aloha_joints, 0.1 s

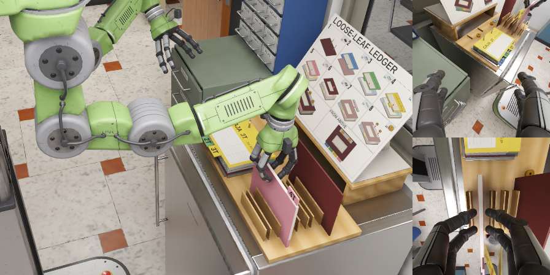R joints 4 -5 70 42 51 -136 46, 535 -232 162, 0 0 -100, 100 0 0, 14, tips 19 -15 146, 18 15 147, -18 15 147, -18 -15 147. L joints 39 1 28 83 110 -147 78, 488 300 173, 35 -63 -69, -81 -58 12, 126, tips 18 74 147, 18 -74 147, -18 -74 147, -18 74 147. Torso joints 831. Base. Camera 27 -980 1015, 31 70 -65, 93 -36 5
[0.686, 0.015, 0.490, 1.445, 1.913, -2.567, 1.369, 1.00, 0.018, 0.074, 0.147, 0.018, -0.074, 0.147, -0.018, -0.074, 0.147, -0.018, 0.074, 0.147, 0.078, -0.093, 1.223, 0.735, 0.891, -2.371, 0.808, 0.11, 0.019, -0.015, 0.146, 0.018, 0.015, 0.147, -0.018, 0.015, 0.147, -0.018, -0.015, 0.147, 0.831, 0.000, 0.000, 0.000]

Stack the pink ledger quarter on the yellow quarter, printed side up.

[0.686, 0.015, 0.489, 1.445, 1.913, -2.567, 1.368, 1.00, 0.018, 0.074, 0.147, 0.018, -0.074, 0.147, -0.018, -0.074, 0.147, -0.018, 0.074, 0.147, 0.078, -0.093, 1.223, 0.735, 0.891, -2.372, 0.809, 0.03, 0.019, -0.010, 0.146, 0.018, 0.009, 0.147, -0.018, 0.010, 0.147, -0.018, -0.011, 0.147, 0.831, 0.000, 0.000, 0.000]
